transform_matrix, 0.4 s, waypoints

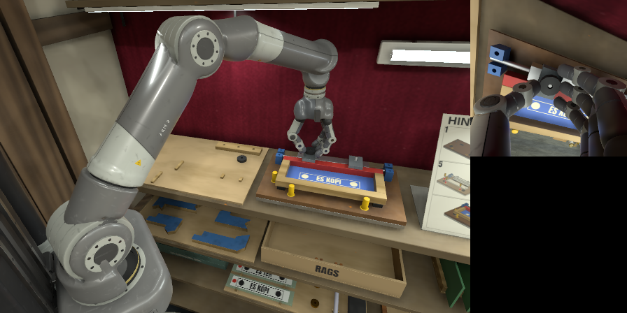R 711 102 102, 3 -1 -100, 83 -55 3, 29, tips 0 -25 175, 30 22 177, 0 28 179, -30 20 177. Camera 116 -448 582, 42 73 -54, 85 -52 -5
matrix: 0.550 0.835 0.026 0.711 0.835 -0.550 -0.013 0.102 0.003 0.029 -1.000 0.102; gripper: 0.029; thumb: 0.000 -0.025 0.175; index: 0.030 0.022 0.177; middle: 0.000 0.028 0.179; ring: -0.030 0.020 0.177

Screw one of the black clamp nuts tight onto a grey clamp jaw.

matrix: 0.991 0.131 0.007 0.713 0.131 -0.991 -0.026 0.103 0.004 0.027 -1.000 0.102; gripper: 0.014; thumb: 0.000 -0.021 0.174; index: 0.030 0.022 0.178; middle: 0.000 0.020 0.177
